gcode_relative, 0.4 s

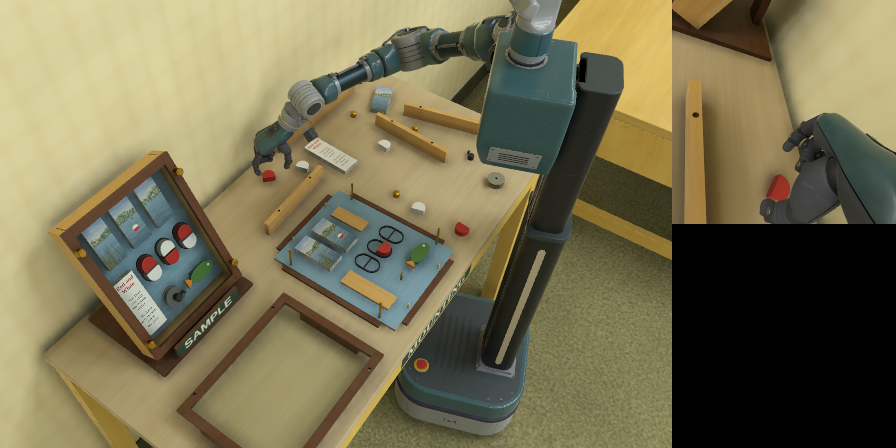R 613 -12 77, 0 0 -100, 83 55 0, 40, tips 15 9 124, 15 85 125, 6 43 74, -10 40 66, -22 40 59. Base. Camera 133 1117 1326, 17 -61 -77, -97 -26 0

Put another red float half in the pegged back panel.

G91 G1 X21.0 Y-22.6 Z-29.6 A0.1 B0.2 C-3.2 S40.4
